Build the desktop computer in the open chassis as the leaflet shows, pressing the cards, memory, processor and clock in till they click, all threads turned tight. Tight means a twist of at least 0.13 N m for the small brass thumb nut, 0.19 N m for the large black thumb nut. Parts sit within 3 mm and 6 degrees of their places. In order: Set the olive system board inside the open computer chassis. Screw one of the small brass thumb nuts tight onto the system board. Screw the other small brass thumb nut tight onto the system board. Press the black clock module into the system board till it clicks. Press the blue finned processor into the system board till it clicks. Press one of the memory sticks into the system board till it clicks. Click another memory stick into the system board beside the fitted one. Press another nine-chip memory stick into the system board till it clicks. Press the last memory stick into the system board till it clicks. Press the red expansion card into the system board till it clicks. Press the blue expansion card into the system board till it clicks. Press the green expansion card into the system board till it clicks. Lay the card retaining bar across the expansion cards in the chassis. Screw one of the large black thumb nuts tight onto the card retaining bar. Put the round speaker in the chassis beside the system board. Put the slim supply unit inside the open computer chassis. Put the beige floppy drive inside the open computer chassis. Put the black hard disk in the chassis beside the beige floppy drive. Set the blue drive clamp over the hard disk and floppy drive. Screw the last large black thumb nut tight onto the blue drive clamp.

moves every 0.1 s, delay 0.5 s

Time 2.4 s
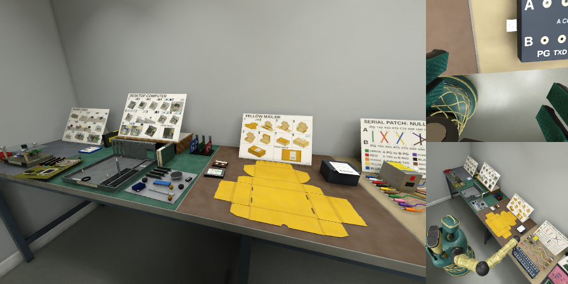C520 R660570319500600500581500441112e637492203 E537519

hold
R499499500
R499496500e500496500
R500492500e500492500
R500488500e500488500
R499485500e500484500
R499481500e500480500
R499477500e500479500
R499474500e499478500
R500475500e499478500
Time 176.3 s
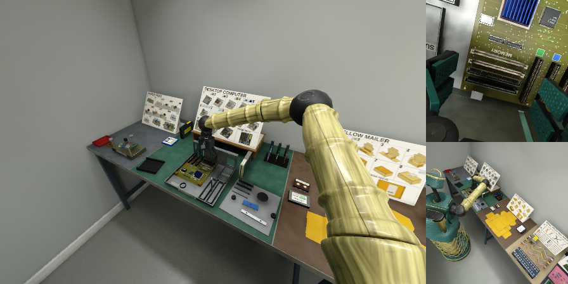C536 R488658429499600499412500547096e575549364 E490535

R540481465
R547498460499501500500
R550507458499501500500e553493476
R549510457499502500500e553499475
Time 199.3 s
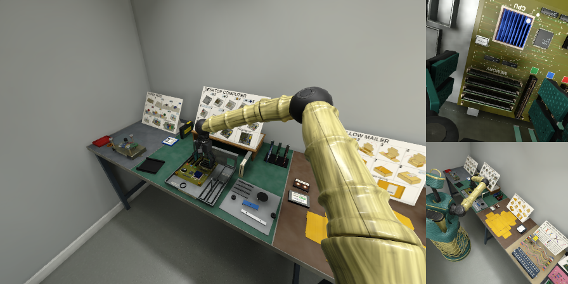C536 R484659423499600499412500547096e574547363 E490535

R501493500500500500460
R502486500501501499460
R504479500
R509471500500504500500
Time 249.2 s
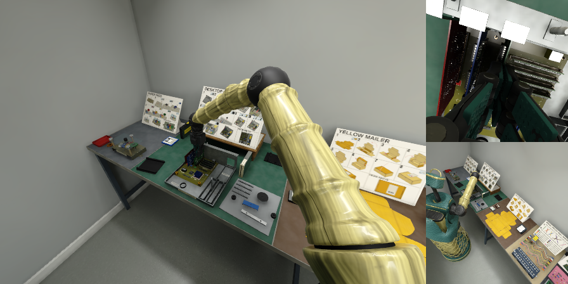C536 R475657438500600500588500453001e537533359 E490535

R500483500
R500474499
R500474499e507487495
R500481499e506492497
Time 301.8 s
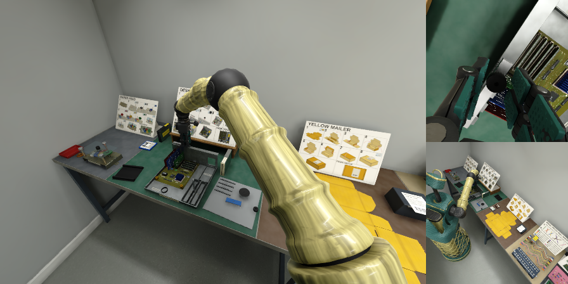C536 R455642447499600500491500400032e508532352 E490535

R500481499e504491498
R499484499
R499489500
hold
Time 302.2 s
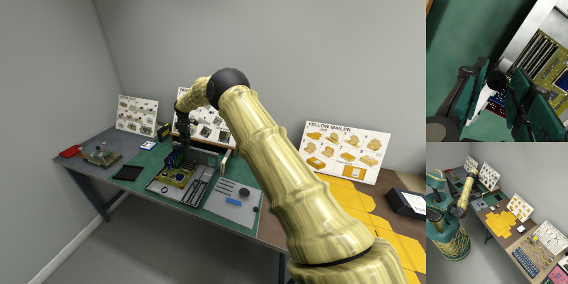C536 R455641447499600500491500400032e508532351 E490535

hold
hold
hold
R503498497499499499538
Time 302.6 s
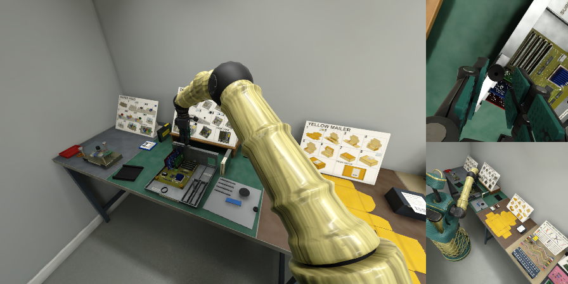C536 R455634447499600500491500400032e509528350 E490535

R507497493
R515497487500498500500
R524498480500497500500
R534498473500495500500
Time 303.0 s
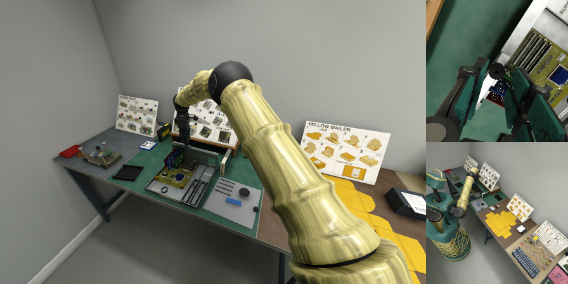C536 R455633447499600500491500400032e509528350 E490535

R540500467500494500500e531461487
R545502462500494500500e534462486
R547506460499494500500e534466486
R548508460499493500500e533471486
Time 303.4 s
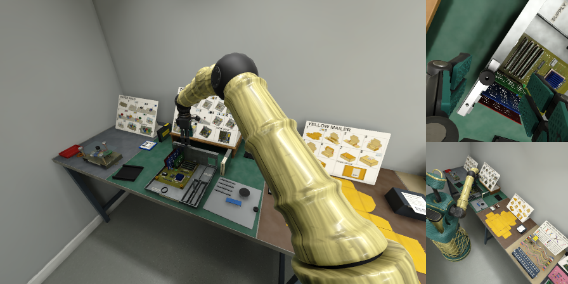C536 R459632443500600500494500400070e512524349 E490535

R548508460499493499500e533474486
R548509460499494499500e533477487
R548510460499494499500e532479487
R547512461499493500500e531483488
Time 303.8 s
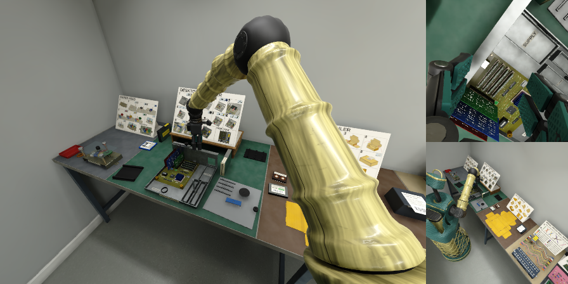C536 R477633428500600500503500400070e524507343 E490535

R546513461500493500500e530486489
R547516462500493499500e529489491
R546518462499493499500
R543519464499494499500
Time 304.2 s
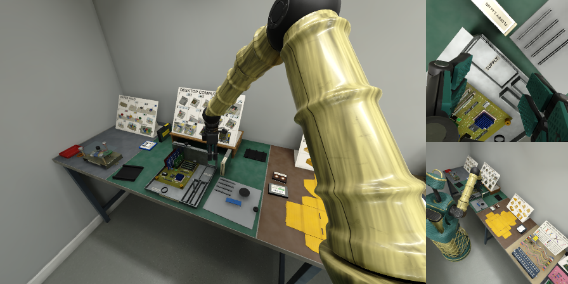C536 R499637411500600500513500401070e539495337 E490535

R540519467499494499500
R533517472500495500500
R525513478500497500500
R517509485499498499500e509501500
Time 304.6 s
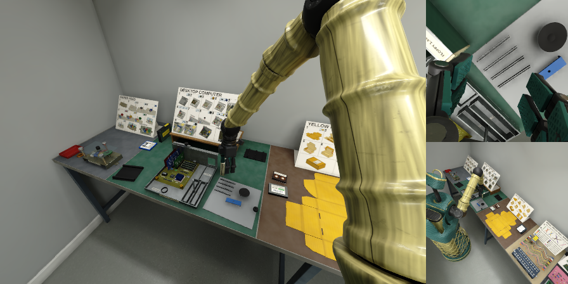C536 R519644394500600500523500403070e552489333 E490535

R510505492499498499500
R504502496
R501500499
hold
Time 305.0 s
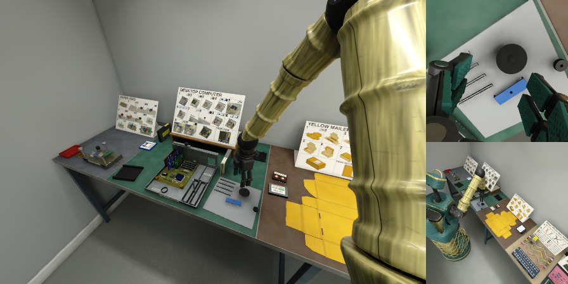C536 R536652381499600500531500405070e561487331 E490535

hold
R499504500
R500509500
R500517501500501500500
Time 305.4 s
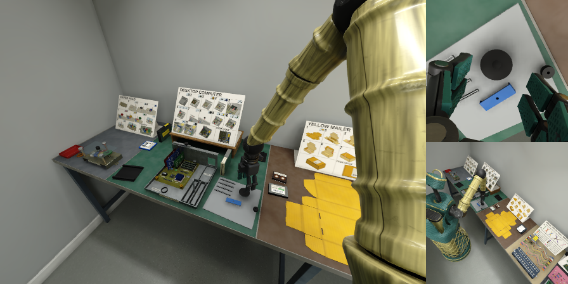C536 R540654378500600499533500406070e564487331 E490535

R499524501
R499524500
R500520500501500500500
R500516499
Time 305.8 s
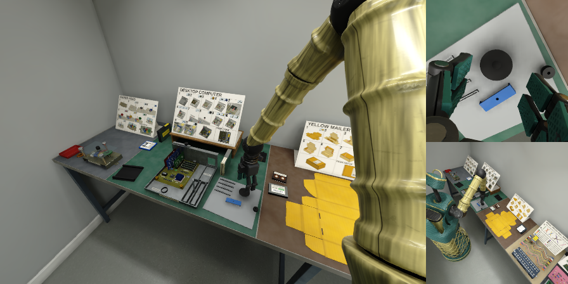C536 R540655378500600499533499406070e564488331 E490535

R500514499
R500512500
R500509500
R500505500
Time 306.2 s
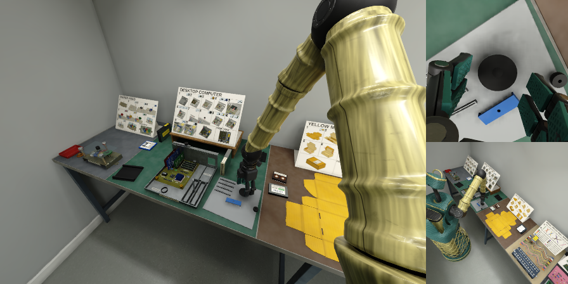C536 R539664378500600499532499405070e560494337 E490535

hold
hold
R499499500500500500480
hold
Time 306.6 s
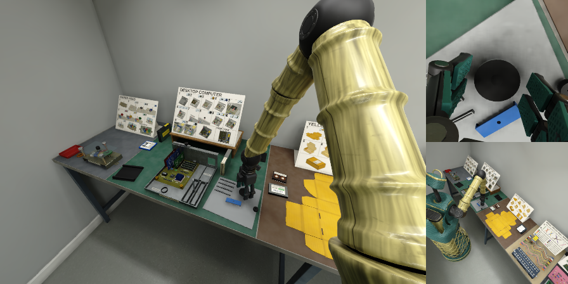C536 R540670378500600500532500405070e557498341 E490535

hold
hold
hold
hold
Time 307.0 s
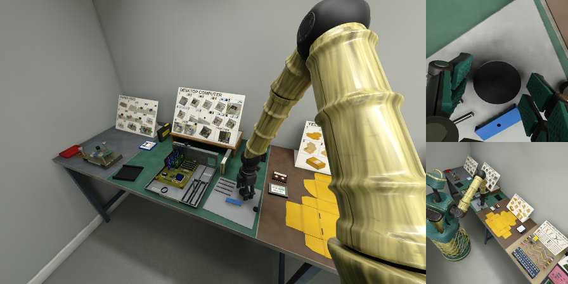C536 R540671378500600500532500405070e556499342 E490535

R500495500500500500495
R500488499
R500478499e511485487
R498470499
R487464500500499500500
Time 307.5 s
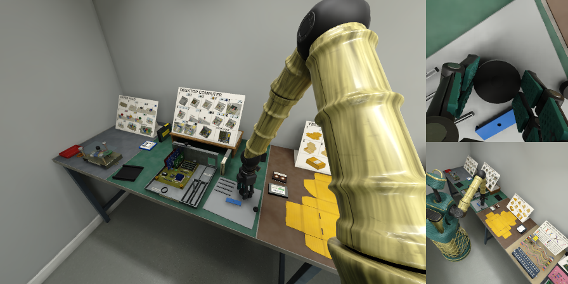C536 R539671378500600500532500405054e556499342 E490535

R473462502500497500500
R457465503500494500500e486482483
R446471503500493500500e480488489
R442475504500492500500e477492492
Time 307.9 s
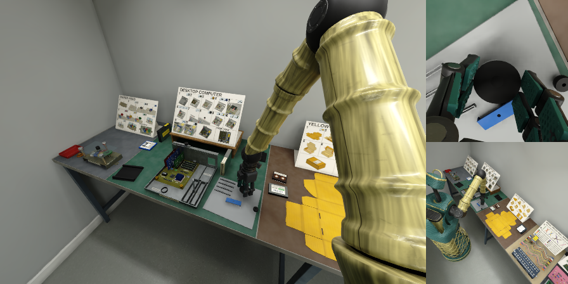C536 R540664378500600500532500405054e559496339 E490535

R442476504500492500500e477494493
R441477504500492500500
R440480503500492501500
R439485503499492501500e475503501
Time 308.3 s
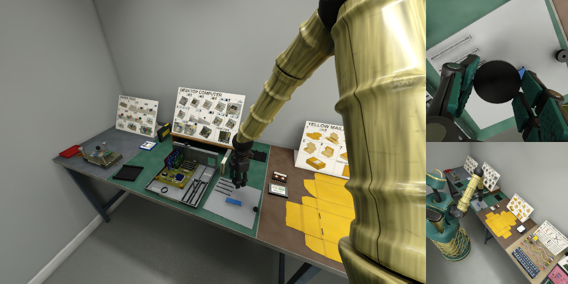C536 R526649379500600501538501407054e557486330 E490535

R438489504500492501500e473507504
R437494505500492501500e470511505
R437499504500492500500e467515507
R437506504500492500500
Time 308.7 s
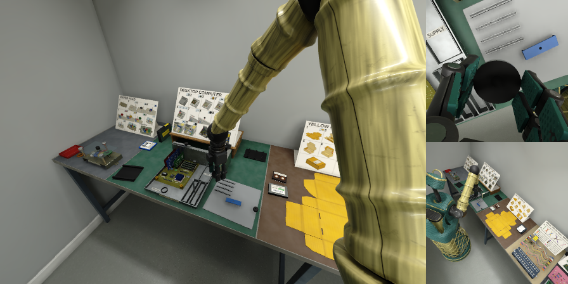C536 R500639380501600501549500413054e545483326 E490535

R439513504500492501500
R443524504500492501500
R448532504501492501500e463534516
R454538503501492501500
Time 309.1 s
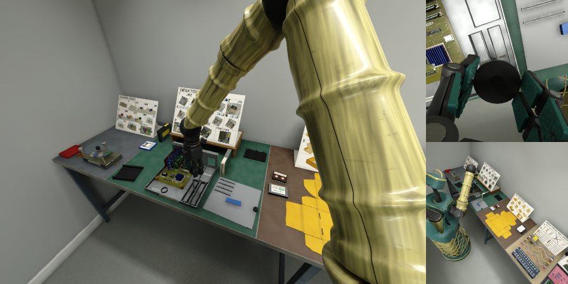C536 R473634381501600500559500419054e532485327 E490535

R462540503501493501500
R474538501500496501500
R486533501500498501500
R496524501
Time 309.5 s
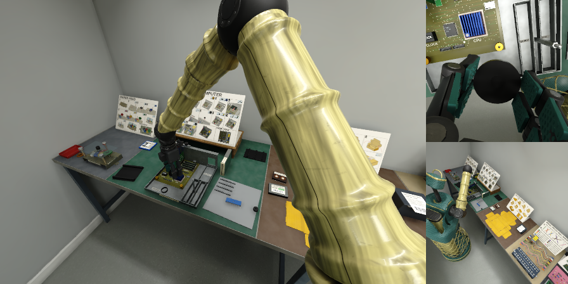C536 R447642383501600500568499427054e515495331 E490535

R500515501
R501507500
hold
hold
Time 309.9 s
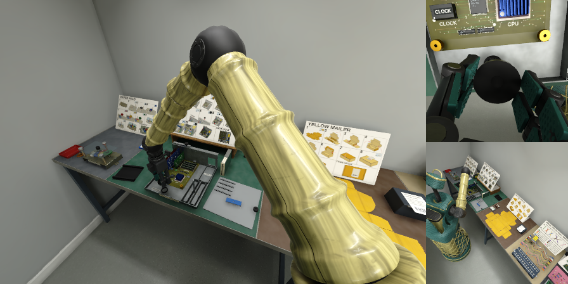C536 R432658383501600499574499433054e501511337 E490535

hold
hold
R501499500e503501502
Re503501502
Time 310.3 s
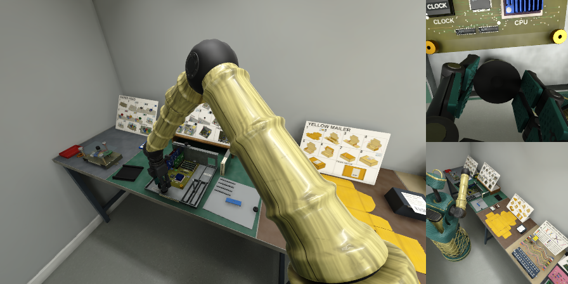C536 R431664383500600500575500433054e498517339 E490535

hold
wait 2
R499503500
R498506500
R498508499500500499500
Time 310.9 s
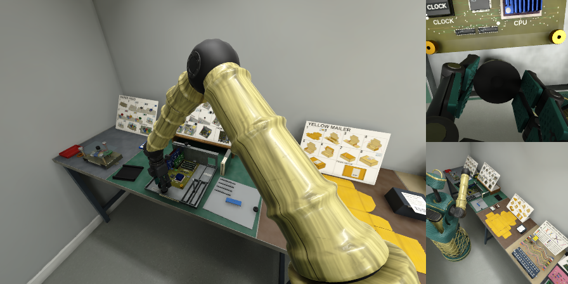C536 R432664383500600500575500433054e499516339 E490535

R499508499
R500509499
R500509500
R500508500
R500506500
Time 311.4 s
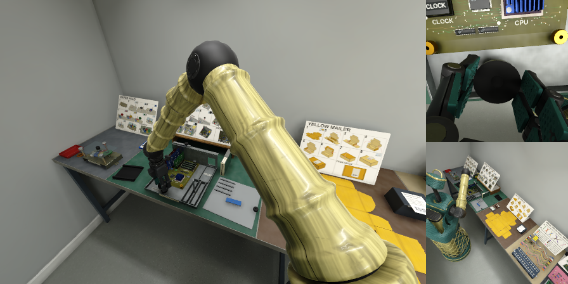C536 R431665384500600500575500433054e498518339 E490535

hold
hold
R500501500500500500512
R500499500
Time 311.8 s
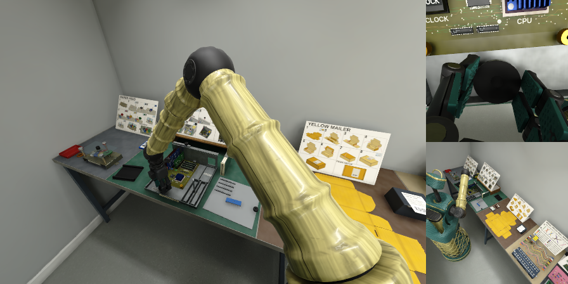C536 R431669383501600500575499433054e496520340 E490535

R500494500
R500487500
R500479499e509487497
R500473499
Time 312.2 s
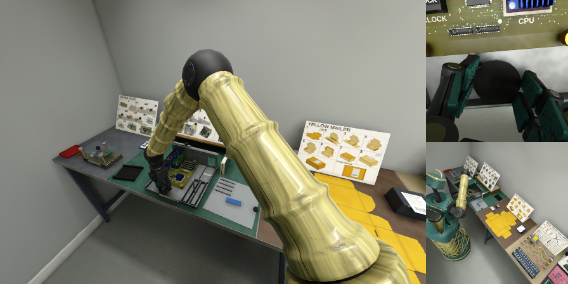C536 R431671383501600500575499433054e496521340 E490535

R500477500
R500484500
R500493499
hold
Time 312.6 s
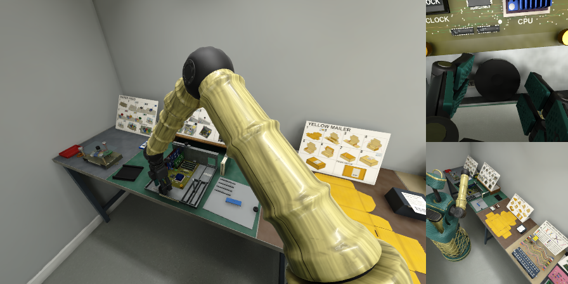C536 R431668383501600500575500433066e496519339 E490535

hold
R501496503500497500508
R503492506500494500500
R506486510500489500500
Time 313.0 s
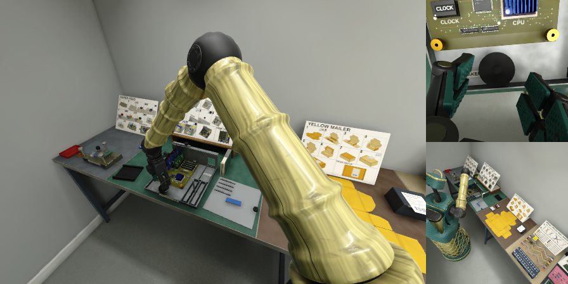C536 R431659383501600500575500433066e499513337 E490535

R509480514500484500500
R514473522500478501500
R517469527500473501500e541498515
R519468531500471500500e542502516
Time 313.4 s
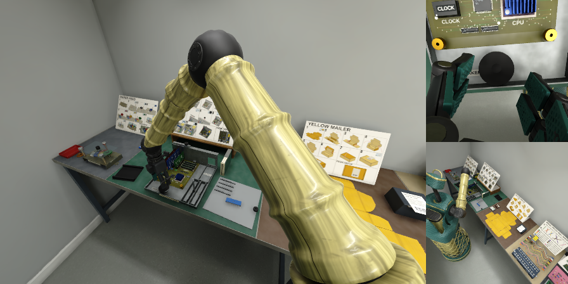C536 R431658384501600500576499435066e500513337 E490535

R519471531500471500500
R517478527500475500500
R514484522500481500500
R509490515500488500500
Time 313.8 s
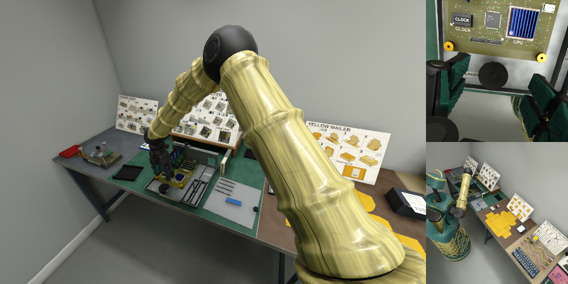C536 R435649390500600500589500455074e510511341 E490535

R505494509500493499500
R502497504500496499500
hold
hold
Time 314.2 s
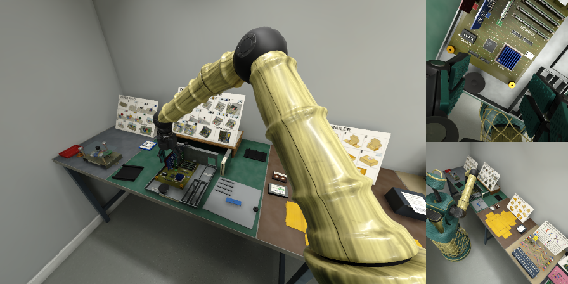C536 R443637403500600500600500495074e526512347 E490535

hold
hold
R499500500
hold
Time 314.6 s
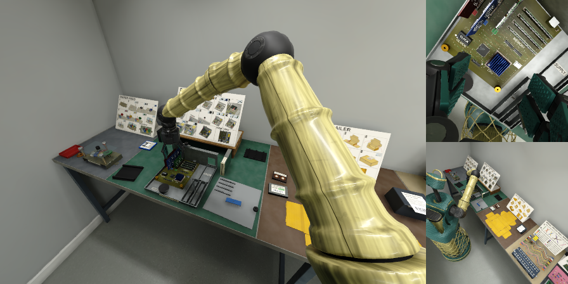C536 R446634408500600500600500509074e530513349 E490535

hold
hold
B497500496
B487500485
B473501469
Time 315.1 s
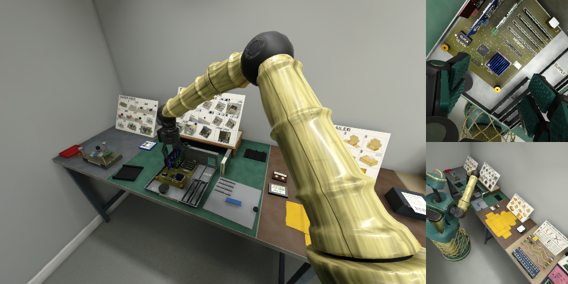C536 R446634408500600500600500509074e530513349 E490535

R503496496 B460502454
B450503443
R503496495 B443503437
B441503435
B443503436
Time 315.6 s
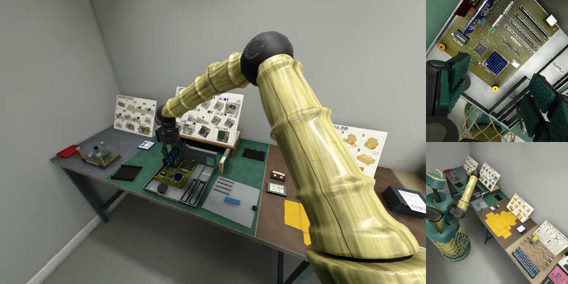C536 R446635408501600499600499509074e530513347 E490535

R499501502500501500500 B448503441
B456502451
R498500500500500500500 B468501465
B482501481
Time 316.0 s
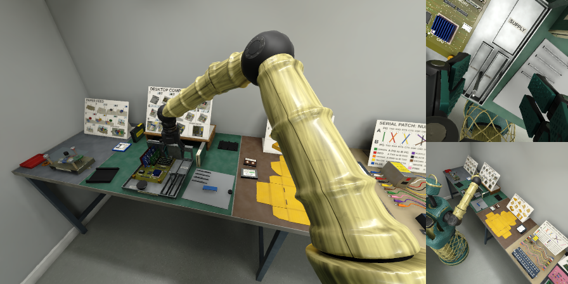C536 R446633408500600500600500508074e529513349 E490535

R495504503 B496500492
R497503502 B507500492
B516500482
R502499501 B523500471
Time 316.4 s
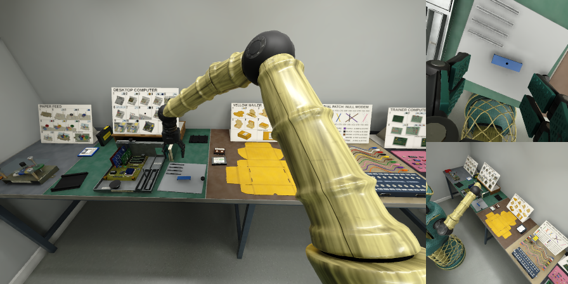C536 R446633409500600500600500508074e529513349 E490535

B530499462
B537499453
R501501501 B544498447
B549498440
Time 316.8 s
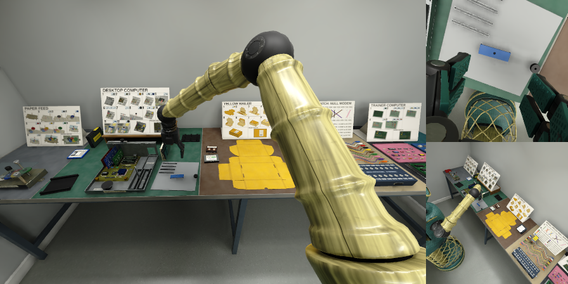C536 R446634408500600500600500508074e530513349 E490535

R502500501 B554497435
B557497431
B560496428
B562496425
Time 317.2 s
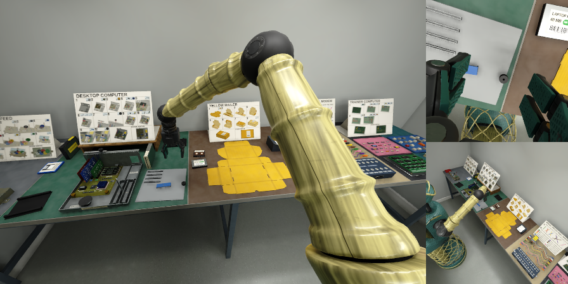C536 R446634408500600500600500508074e530513349 E490535

B563496425
R501500500 B562496425
B561496426
B558496430
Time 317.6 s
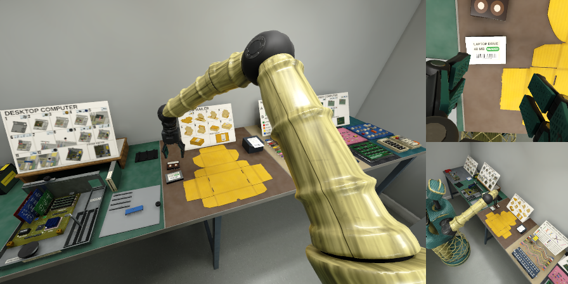C536 R446634408500600500600500508074e530513349 E490535

B555496434
B551497439
B546497447
R499499498 B540498453
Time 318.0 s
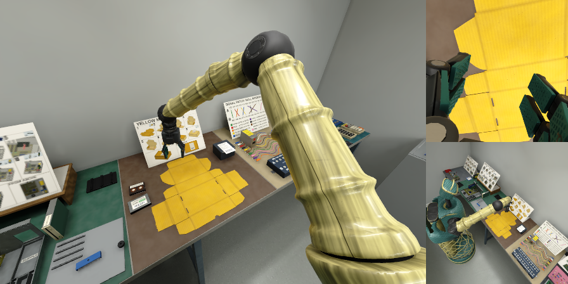C536 R446634408500600500600500508074e530513348 E490535

B533498461
R499499498 B526498469
R499499498 B519499479
R498499498 B511499489
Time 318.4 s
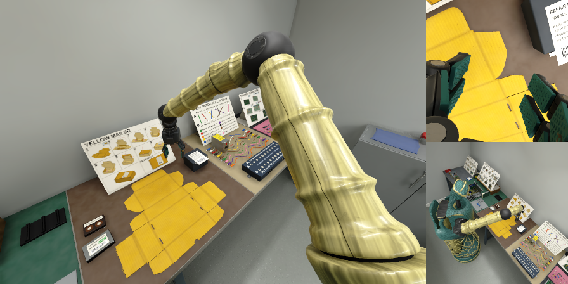C536 R446634408500600500600500508074e530513348 E490535

R497499498
hold
hold
hold
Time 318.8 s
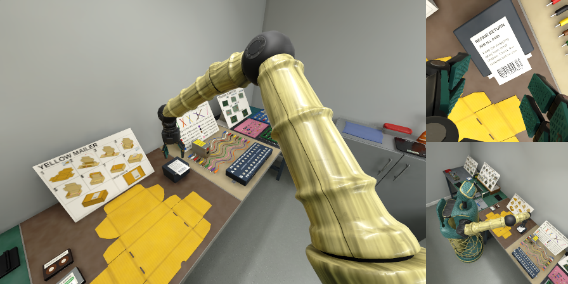C536 R446634408500600500600500508074e530513348 E490535

hold
hold
hold
hold
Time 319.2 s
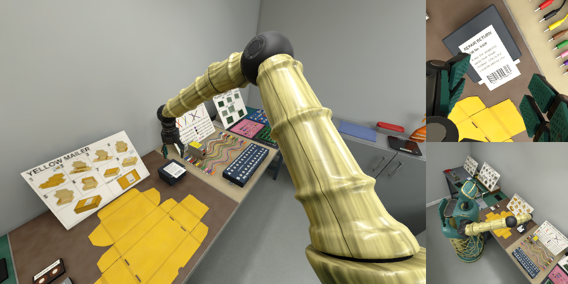C536 R445634408500600500600500508074e530513349 E490535

hold
R502501505500498500500
R505502510500495500500
R509503519500491500500
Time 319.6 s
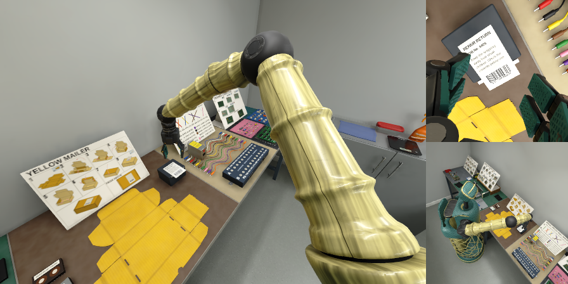C536 R446634408500600500600500508074e529513348 E490535

R513505529500488500500
R518508541500483500500
R522509550500479500500e515536520
R524510554500477500500e514541520
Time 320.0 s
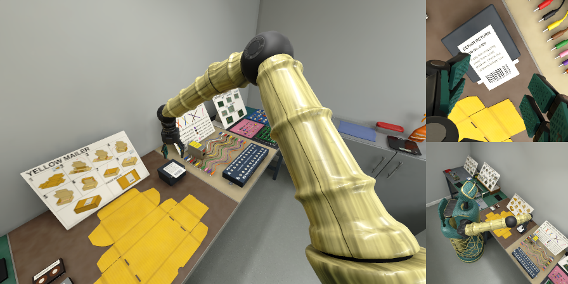C536 R446634409500600500600500509074e530514349 E490535

R526511557501475500500e509542517
R525510556501475500500e502543515
R522509552501478500500e497542512
R519508544501481500500e494538509
